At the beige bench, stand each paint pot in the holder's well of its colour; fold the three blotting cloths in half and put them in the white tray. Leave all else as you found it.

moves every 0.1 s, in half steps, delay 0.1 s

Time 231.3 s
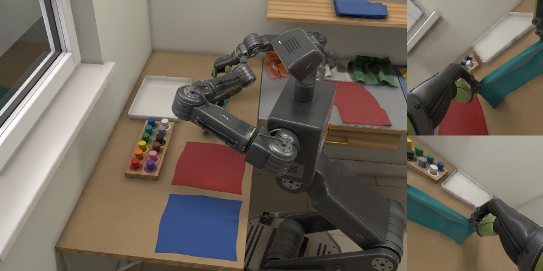C538 R515754669488599499403488522000t517549621i524553624m506553624r490543556l478542551e614723694 L505754619490599506597511477000t513453620i523455624m505442623r490457556l478458551e488698551

R481470508502504508500 L481470508504502507500e507476494
R483474506501502506500 L483476508503502505500
R489480504501502506500 L487482505501502506500
R492486502 L492488502
hold
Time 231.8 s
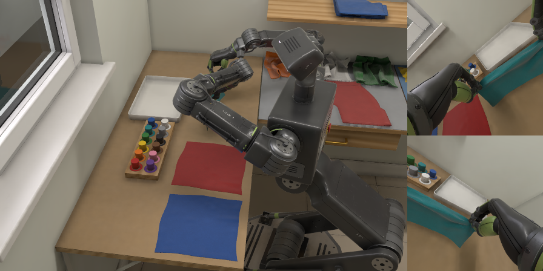C538 R511748671483599501404483524000t516549621i524553624m506553624r490543556l478542551e612722694 L501749621485599507596516476000t513453620i523455624m505442623r490457556l478458551e489694549

L500496498
hold
hold
hold
hold
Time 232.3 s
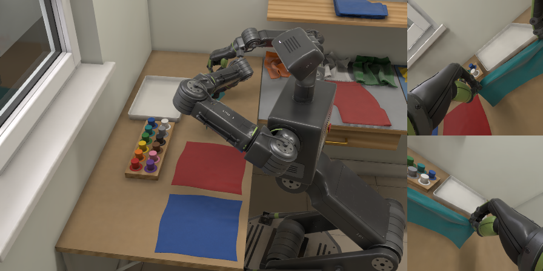C538 R511748671483598501404483524000t516549621i524553624m506553624r490543556l478542551e611722694 L501748621485599507596516476000t513453620i523455624m505442623r490457556l478458551e489694549

hold
L500500498
hold
hold
hold
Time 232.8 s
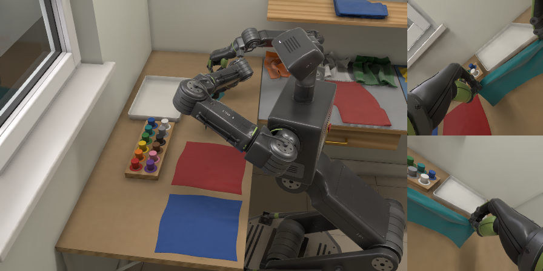C538 R511748671483598501404483524000t516549621i524553624m506553624r490543556l478542551e611722694 L501748621485599507596516476000t513453620i523455624m505442623r490457556l478458551e489694549

hold
hold
hold
hold
hold
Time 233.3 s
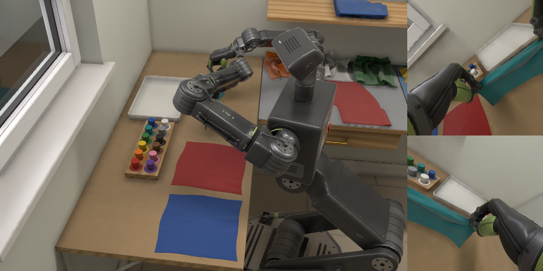C538 R511748671483598501404483524000t516549621i524553624m506553624r490543556l478542551e611722694 L501748621485599507596516476000t513453620i523455624m505442623r490457556l478458551e489694549

R496496501 L496496501
R493496504500500502500 L493496504500502502500
R485496505501502504500 L485496505501502504500
R477496509503502504500 L477494509503502504500
R468492515503502505500 L468492515503502504500
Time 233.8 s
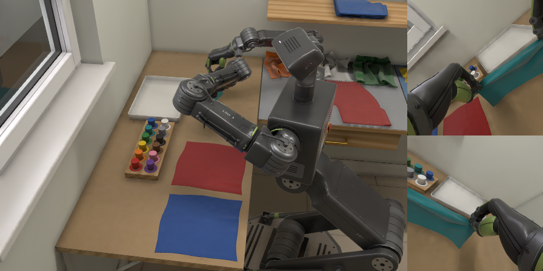C538 R509747673481598501405481525000t516549621i524553624m506553624r490543556l478542551e610722694 L498748622483598508595518475000t513453620i523455624m505442623r490457556l478458551e489694549

R461492520501504506500 L461490518503502505500
R456492523502504508500 L456488523502504508500
R450490525504504509500 L450488527502504510500
R448490527504504509500 L448488527504504509500e502498500
R448490525502504510500e467494501 L448488525504504509500
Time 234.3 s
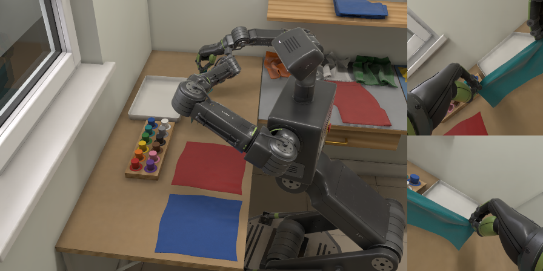C538 R497746679475597504407475527000t516549621i524553624m506553624r490543556l478542551e603722695 L487745629478597510593524473000t513453620i523455624m505442623r490457556l478458551e488695548

R450490525502504510500 L450488525504504509500
R450490527504504509500 L450490527504504509500
R450496527504504509500 L450494527504504509500
R448494527504504509500 L450494527504504509500
R449494529504504509500 L451496529504504509500e494528511
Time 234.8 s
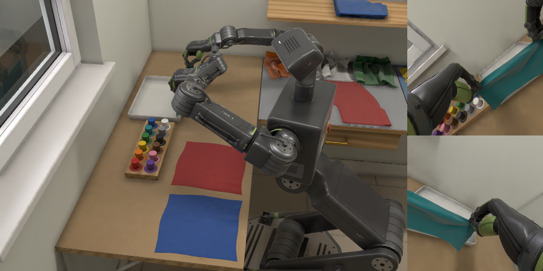C538 R482745687468594507410467530000t516549621i524553624m506553624r490543556l478542551e594721696 L472743637470594514590533470000t513453620i523455624m505442623r490457556l478458551e488696549

R451496529504504509500 L449496529506504511500e489546515
R450498527504504509500 L451498529506502509500e489556515
R448496527504504509500 L451498529504502509500e493556516
R450498527502502510500 L450498527504502509500
R452498526502502510500 L450498525504502509500
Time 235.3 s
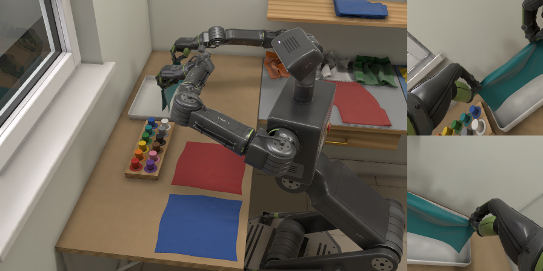C538 R468744696461591511414459531000t516549621i524553624m506553624r490543556l478542551e584722695 L458743646463591517586541469000t513453620i523455624m505442623r490457556l478458551e486708552

R452498522504502509500 L452500522504504509500e503524516
R453500518504502507500 L453502520504502507500e503532516
R454502516503502505500 L454504516503502505500e503530516
R456504513503502505500 L456504513503502505500e505520515
R459506509 L459506509
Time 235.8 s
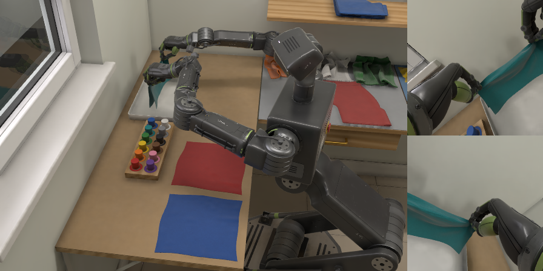C538 R453745703455588514418453532000t516549621i524553624m506553624r490543556l478542551e571723692 L443744652457588520582547468000t513453620i523455624m505442623r490457556l478458551e487715557

R460506506501500504500 L460506506503500504500
R460504506501500504500 L460506506
R460506504 L460508506503500504500
R462506504 L464506505
R468504503500500502500 L468506503
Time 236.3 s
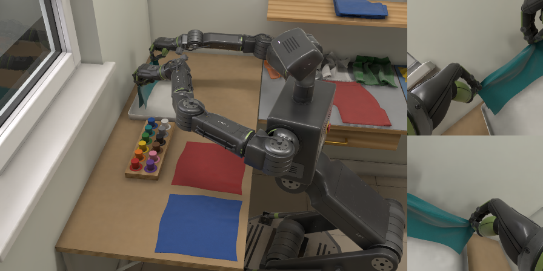C538 R442748705453587514419451531000t516549621i524553624m506553624r490543556l478542551e561724688 L432747655455587521581549468000t513453620i523455624m505442623r490457556l478458551e489719560

R476502503 L476502501
R482502502 L482502500500500502500
R488500500502502502500 L486500501
R491500498 L492500500
R496498499500500502500
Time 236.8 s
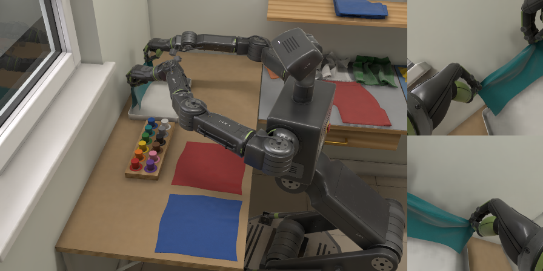C538 R437749706452587515419450531000t516549621i524553624m506553624r490543556l478542551e556725686 L427748656455587521581550468000t513453620i523455624m505442623r490457556l478458551e491720563

L501498496502500502500
hold
L502498498
hold
hold
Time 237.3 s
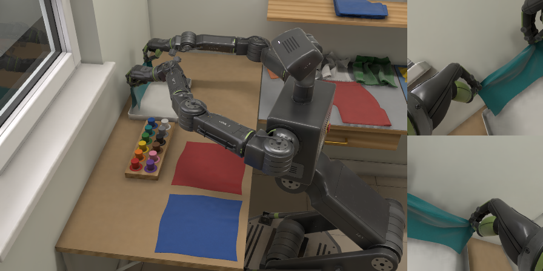C538 R437749706452586515419450531000t516549621i524553624m506553624r490543556l478542551e556725685 L427748656454586522580551469000t513453620i523455624m505442623r490457556l478458551e490721563

hold
hold
R503496495 L501496496
R505494495
hold
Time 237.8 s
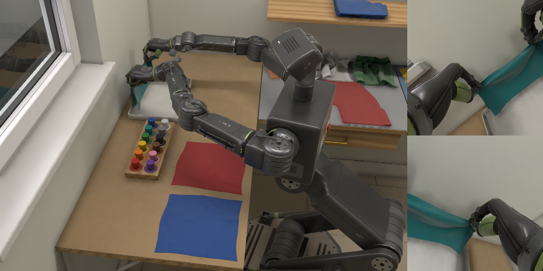C538 R437749706452586515419450531000t516549621i524553624m506553624r490543556l478542551e556725685 L427748656454586522580550469000t513453620i523455624m505442623r490457556l478458551e490721563

hold
R502498498
hold
hold
L503496495
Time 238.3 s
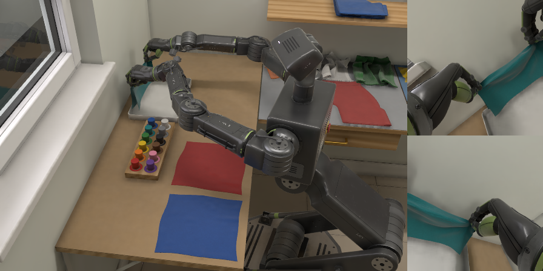C538 R437749706452586515419450531000t516549621i524553624m506553624r490543556l478542551e556725686 L427748656454586522580550469000t513453620i523455624m505442623r490457556l478458551e490721563

hold
L502496498
hold
hold
hold
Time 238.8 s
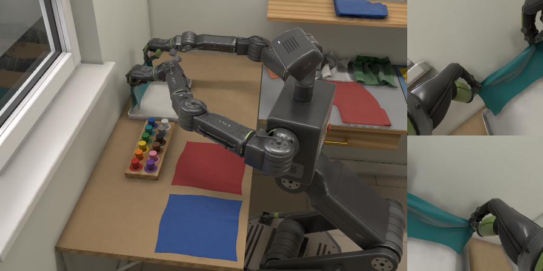C538 R437749706452586515419450531000t516549621i524553624m506553624r490543556l478542551e556725686 L427748656454586522580550469000t513453620i523455624m505442623r490457556l478458551e490721563

hold
hold
hold
R502500498 L501502496
R502506498 L503506495
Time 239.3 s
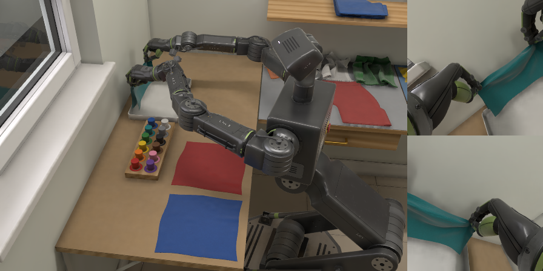C538 R437749706452586515419450531000t516549621i524553624m506553624r490543556l478542551e556725686 L427748655454586522580550469000t513453620i523455624m505442623r490457556l478458551e490721562

R502514498 L503512495
R504518497 L505516497500500498500
R505520497 L505520497
R507520496500500498500 L509520496500498500500e502502502
R514518497 L513518493e498502502
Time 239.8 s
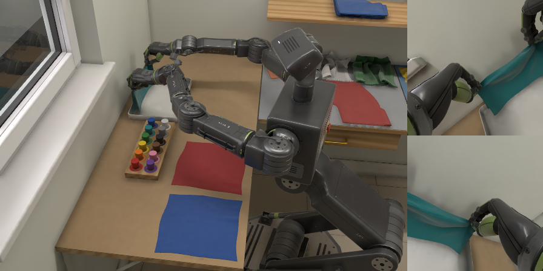C538 R438755706452587515419450531000t516549621i524553624m506553624r490543556l478542551e557727686 L428753655455587521581550469000t513453620i523455624m505442623r490457556l478458551e490723562

R519512494 L519510494e497508495
R523510493 L523510493
R525508493 L525508493
R525506495 L525506493498500500500e495512495
R525510495 L527510494498500498500e497518496
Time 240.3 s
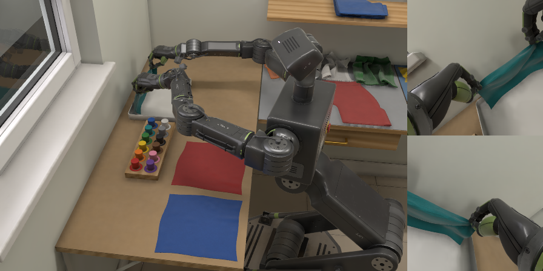C538 R444758705453587515419450531000t516549621i524553624m506553624r490543556l478542551e563729689 L434757654455587521581550469000t513453620i523455624m505442623r490457556l478458551e488725560

R525512495e522502510 L525512495
R525514495500498498500e524498509 L525514495500500498500
R525512495500498498500e520502508 L525512495500498498500
R527520494499498496500 L527518492499498496500
R525516495499498496500 L525514495
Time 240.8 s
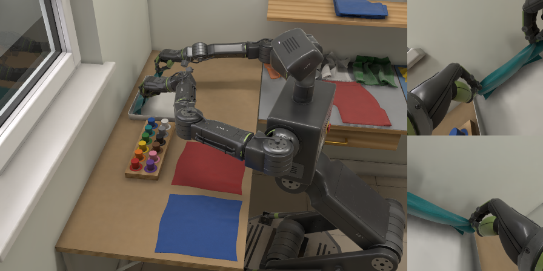C538 R451763704454588514418452531000t516549621i524553624m506553624r490543556l478542551e569731691 L441761653456588520582548469000t513453620i523455624m505442623r490457556l478458551e487727559

R525516495 L525518495499498496500
R525518495498500498500 L525518495
R524518495497498496500 L525518495
R522518496 L524520495498498498500
R521518494t502517491 L522520496499498496500
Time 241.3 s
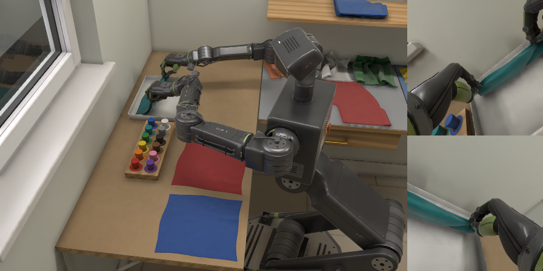C538 R456767703456589512416454530000t516549621i524553624m506553624r490543556l478542551e574732693 L446766652458589519583546470000t513453620i523455624m505442623r490457556l478458551e487729558

R523520493500498498500 L524520495499500496500
R524518495499498496500 L521518494
R522520496 L521518494500498498500
R520518496499500496500 L522518496499498496500e505520505
R520516496499498496500 L520516498499498496500e507528505
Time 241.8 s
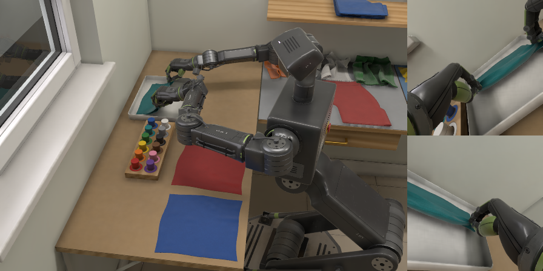C538 R462774702458590511415456530000t516549621i524553624m506553624r490543556l478542551e579733694 L452772651460590518585544471000t513453620i523455624m505442623r490457556l478458551e488732559

R517512494 L518514496497498496500e507524505
R518512496499498496500 L517512494499498496500e505514505
R516512497 L515510495e505512503
R511506496500498498500 L511508496500498498500e505508505
R507504496 L507506496
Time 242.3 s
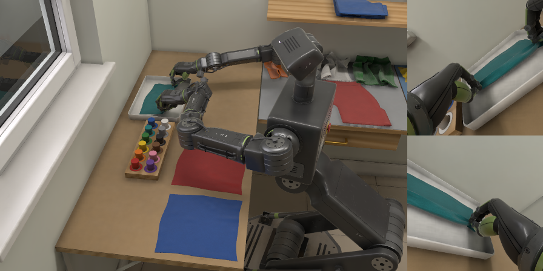C538 R467778702460591510413459528000t516549621i524553624m506553624r490543556l478542551e583734694 L457776651463591516587541472000t513453620i523455624m505442623r490457556l478458551e489738559

hold
R502498498
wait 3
Rt502516492
R502496498t501508496i498494497m499495497r500499502l501499501 L502496500t504493497i498504498m500505498r500501502l500501501
R502494498t499492502i499504500m500505500r500497504l501497503 L502494500t503507502i501492501m501498500r500502506l501502505
R502492498t499480504i500511501m500512501r500498508l501498507 Lt502517504i501484501m501493501r500503507l500501506
Rt500478504i500511501m500514502 L502494498t502519504i501488500m501492502r500501507l501501507
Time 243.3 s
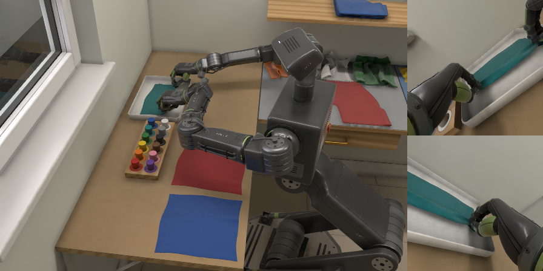C538 R467778702460591509413459528000t516547621i524555624m506555624r490540559l479539554e583734694 L457776651463591515587540472000t514455620i524450625m506441623r490459560l478460554e489738560

R504494497t500486502i500508501m500508501r500500504l500500504 L502494498i500488501m500495502
Rr500500502 Lt500505501r500500502
R502494498l500500501 Lr500500501
Rr500500501 Lr500500501
hold
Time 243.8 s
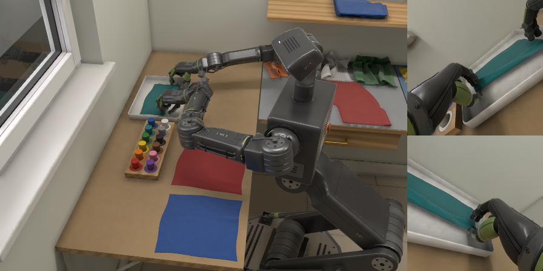C538 R467777702460591509413459528022t516528624i524565626m506566625r490540566l479539559e583733695 L457776651463591516587540472022t515472624i524435626m506434626r490460565l479461559e489738560

hold
R502494498t500494500i500506500m500506500 L502492498t500505500i500494500m500495500
R504490497500500498500t500489500i500511500m500511500 L504488497500502500500t500511500i500489500m500489500
R508482498 L505482497
R509474496498500498500 L507476496500500498500
R511466494497500496500 L511468496499500496500t500502500
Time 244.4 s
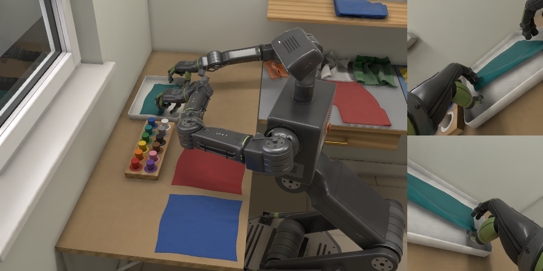C538 R468775702461592509413460529043t515518624i524576626m506576625r490540566l479539559e584732695 L458774651463592516587540471042t515482624i524425626m506424626r490460566l479461559e489736559

R512462491499500494500 L515464493499500494500
R514460489498500490500 L514460487498500490500
R517458484496500489500 L517458482498502488500e493474493
R520456479495500487500 L520456478495502487500e489458488
R519456476497500484500 L521456475495500487500e490448490
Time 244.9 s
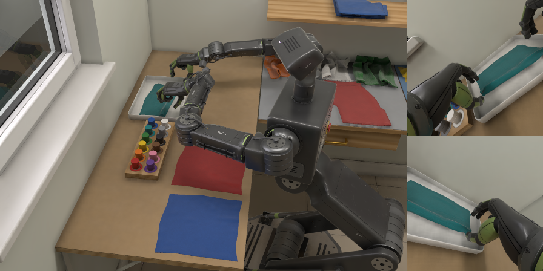C538 R472766699467594506410467530045t515517624i524576626m506576625r490540566l479539559e586727695 L461765649469594514589534470044t515483624i524424626m506423626r490460566l479461559e487732558

R519462476497500486500 L519462476495500487500
R516462478496500489500e498494500 L516464480496500489500e496456491
R513474485496500491500e496486499 L511476485496500491500e499460496
R508486490499500494500e498484498 L506484491499500494500e500478500
R503490495 L503492493e500496502
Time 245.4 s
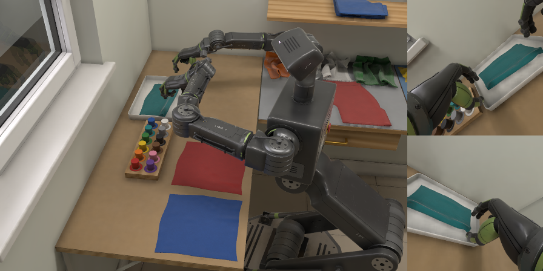C538 R477757694479598503407479531045t515517624i524576626m506576625r490540566l479539559e585723695 L467756643480597510592522469044t515483624i524424626m506423626r490460566l479461559e485719555

Le500502502
hold
R502498498
hold
hold
R502498489500500498500 L502498489500500498500
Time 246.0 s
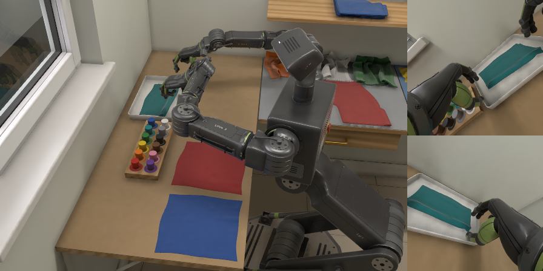C538 R477757694479598503407479531045t515517624i524576626m506576625r490540566l479539559e585722695 L467755643481598511593521469044t515483624i524424626m506423626r490460566l479461559e485720554

R502498479 L500498480
R500496461500500498500 L498496462500500498500
R501496447499500496500 L497496445499498496500
R504496430499500494500 L496496431499498494500
R504496420499500494500 L496498421496500493500
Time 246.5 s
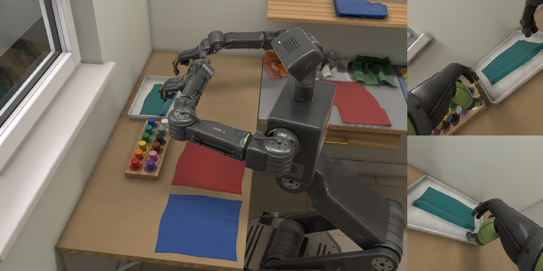C538 R477757687481598502407482531045t515517624i524576626m506576625r490540566l479539559e583722695 L466755636483598510593519469044t515483624i524424626m506423626r490460566l479461559e482720548

R505496415499500494500 L495498415496500493500e477500429
R505496413496498493500 L497498415496500493500e481496426
R505498415496498493500 L497496415496500493500
R503498416498500492500 L497498415496500493500
R503498416498500492500 L495498415498500492500
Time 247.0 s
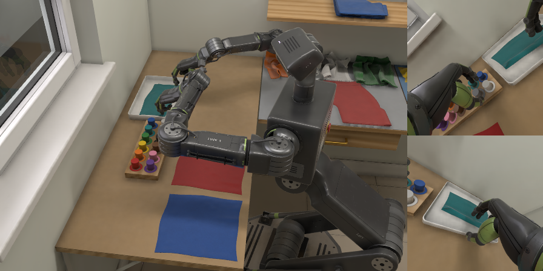C538 R478757663488599500406489531045t515517624i524576626m506576625r490540566l479539559e573720692 L465755612490599507594512469044t515483624i524424626m506423626r490460566l479461559e475721524

R504496411496500493500 L495498415498500492500
R505498413496500493500 L495498415496500493500e502496422
R505498415499500494500e445484473 L495496417496498493500
R505498415499500494500 L497496417496500493500
R505494417499500494500 L496496419497500495500
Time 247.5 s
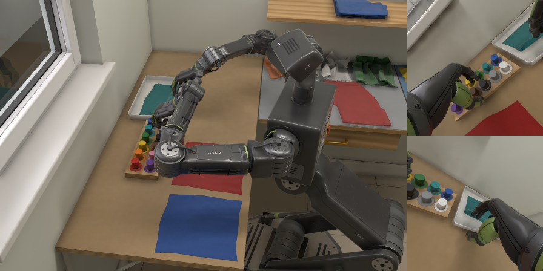C538 R479756640494600498405495531045t515517624i524576626m506576625r490540566l479539559e558716686 L464755589497600505595505469044t515483624i524424626m506423626r490460566l479461559e476721503

R505500427498498492500 L495500427497500495500
R504498440499498494500 L498498441499500494500
R502498459497500496500 L500498459499500496500
R503498475 L501498473
R502498489
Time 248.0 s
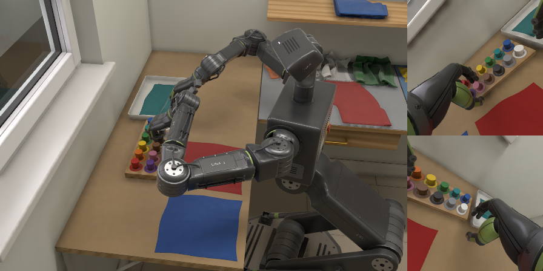C538 R479756624499600497405500531045t515517624i524576626m506576625r490540566l479539559e550715680 L463755574501600504595500469044t515483624i524424626m506423626r490460566l479461559e479722490

hold
hold
hold
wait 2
R502500502
L500498502
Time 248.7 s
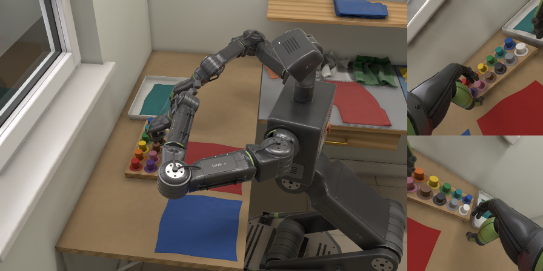C538 R479756623499600496405500531045t515517624i524576626m506576625r490540566l479539559e549714680 L463755573501600503595500469044t515483624i524424626m506423626r490460566l479461559e479722488

hold
R502498502
hold
hold
B496500501
B486501505
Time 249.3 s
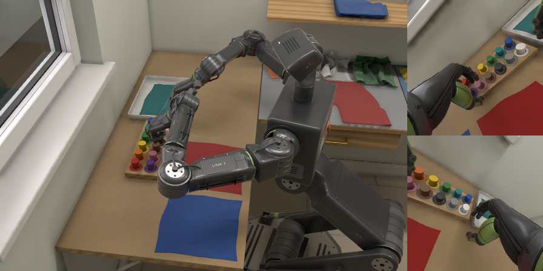C538 R480757623499600496405500531045t515517624i524576626m506576625r490540566l479539559e549715680 L462755573501600503595500469044t515483624i524424626m506423626r490460566l479461559e479722488

B471502510
L509494496 B457502514
B447503517
L506496499500500500500 B442503519
B443503519
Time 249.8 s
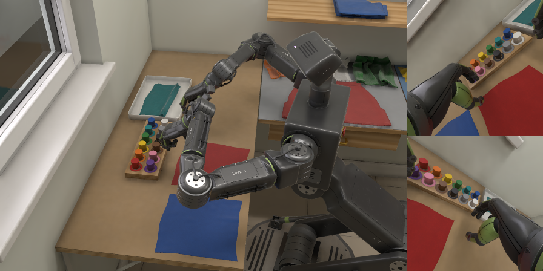C538 R496756610499600496404500526045t515517624i524576626m506576625r490540566l479539559e564714668 L481755559501600504596500474044t515483624i524424626m506423626r490460566l479461559e505722473

B448503517
B458502514
B472501509
B487501504
hold
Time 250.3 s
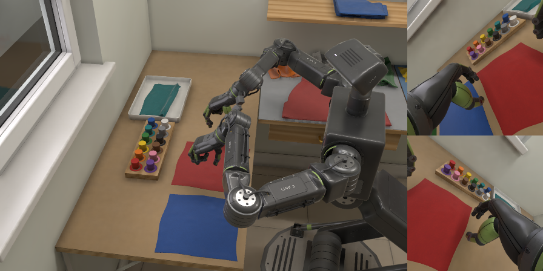C538 R514756596499600497402500521045t515517624i524576626m506576625r490540566l479539559e576715659 L502755544501600504598500479044t515483624i524424626m506423626r490460566l479461559e525722462

hold
hold
hold
hold
hold
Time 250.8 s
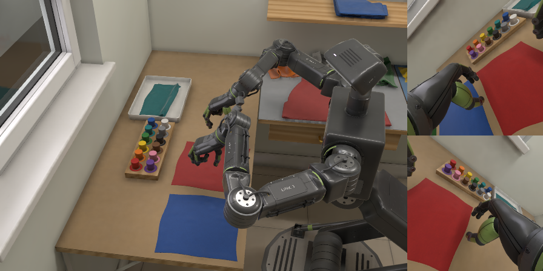C538 R513757596499600496402500521045t515517624i524576626m506576625r490540566l479539559e577715659 L501755544501600503598500479044t515483624i524424626m506423626r490460566l479461559e526722462

hold
hold
R500506500 L500506500
R500514500 L500514502
R498528502 L498528502
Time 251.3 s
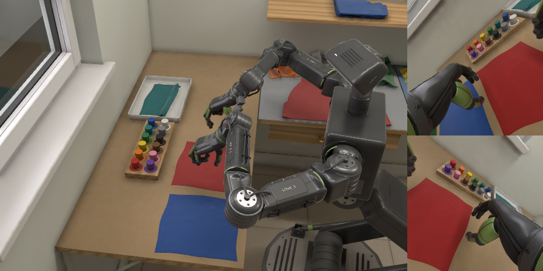C538 R513758596500600496402500521045t515517624i524576626m506576625r490540566l479539559e577715659 L501757544501600503598500479044t515483624i524424626m506423626r490460566l479461559e526723462

R496540503 L496540503
R495550503 L495550503
R493554504 L493554504
R493552504 L493550504
R495546503 L496546503
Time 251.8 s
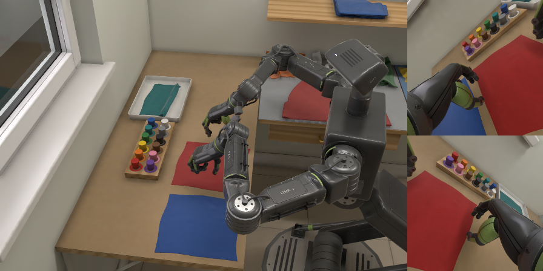C538 R511770597500600496402500521045t515517624i524576626m506576625r490540566l479539559e576723659 L499769545501600503598499479044t515483624i524424626m506423626r490460566l479461559e526730462

R498536502 L498536502
R500530502 L500530502
R502522500 L500524502
R502520500 L502520500e500502502
R502514500 L502512500
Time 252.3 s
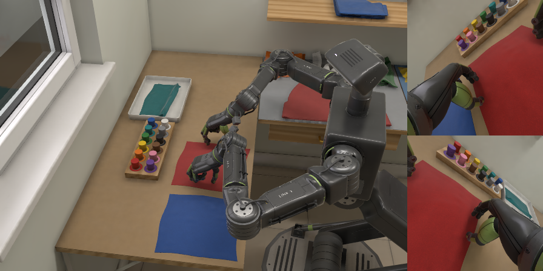C538 R511779597499600496402500521045t515517624i524576626m506576625r490540566l479539559e576726659 L498778546501600503598500479044t515483624i524424626m506423626r490460566l479461559e526734462

R500508500 L502506500
hold
R502498500
hold
hold
hold
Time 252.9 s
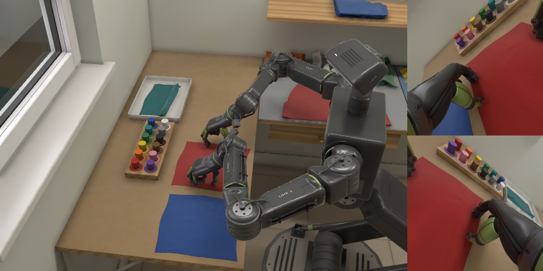C538 R511781597499600496402500521045t515517624i524576626m506576625r490540566l479539559e576728659 L499780546501600503598500479044t515483624i524424626m506423626r490460566l479461559e526734462

R502502500 L500502500
R502506500 L502506500
R502508500 L502508500
R502508500 L502508500
hold
Rt500501500m500500501 L502508500
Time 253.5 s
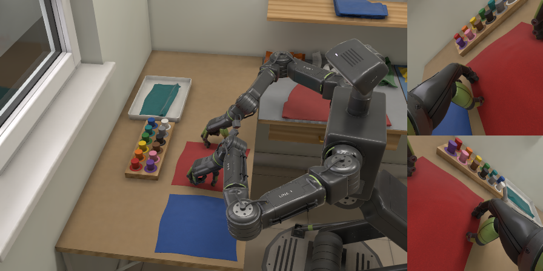C538 R511782597499600496402500521045t515517624i524576626m506576625r490540566l479539559e576728659 L498780546500600504598501479044t515483625i524424626m506424625r490460566l479461559e527735462

R502510500
Li500499500
R502508500t499501500 Lt500499500
Li500499499
Lm500499501
Rm501500501 Li500499500
Rt500502500
Rm501501501
Li500501500
Lm500498502
Rt499502500
L502510500
Lt500498499
Rt499502500 L504508499498498500500t500499499
L504508499496498503500t500499500
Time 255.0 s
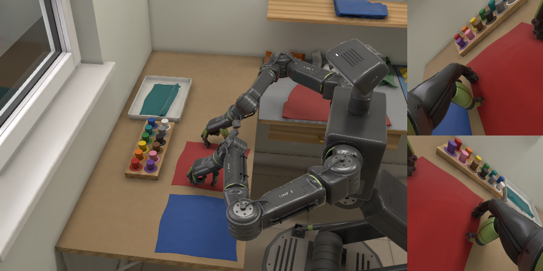C538 R511782597499600496402500522045t515517624i524576626m506576625r490540566l479539559e576728659 L498780546499600504598501479043t515482624i524424625m506424625r490460566l479461559e526735462

Rt499503500m500501501 Lt500501500
L502510500t500501501m500497501
hold
L502508500t500502501
hold
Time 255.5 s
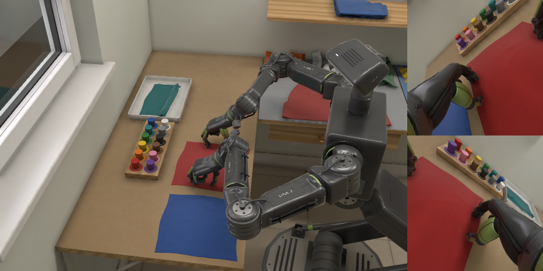C538 R511782597499600496402500522044t515517624i524576626m506576625r490540566l479539559e576728659 L499780546498600502598503480042t515481624i524424625m506424626r490460566l479461559e526735463

hold
Rt500506500i500494500m500495500 Lt500496500i500505500m500505500
hold
Ri500494500 Lt500495500i500505500m500506500
Rt500501500i500494500m500500499 Lt500494500i500505500m500501500
Ri500494500 Lt500499499i500505500m500501499
